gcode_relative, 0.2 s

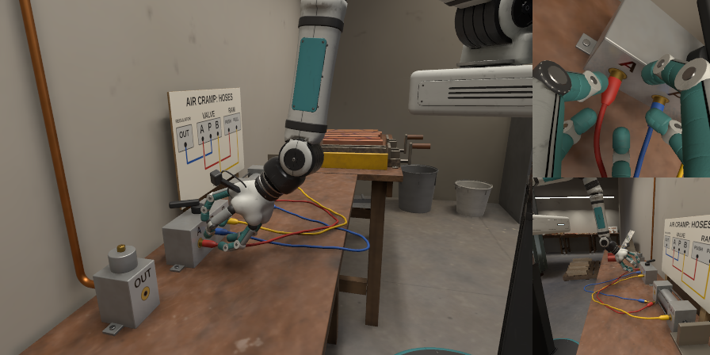R 488 410 74, 70 21 -68, 7 -97 -23, 50, tips 0 -33 146, 40 -12 148, 19 26 147, -20 27 147, -31 -10 147. Base. Camera -12 891 380, 58 -77 -27, -80 -60 -4

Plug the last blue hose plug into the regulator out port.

G91 G1 X6.4 Y-29.6 Z9.8 A0.0 B0.0 C-1.8 S49.6
M100 (index) -3.8 1.3 -0.8
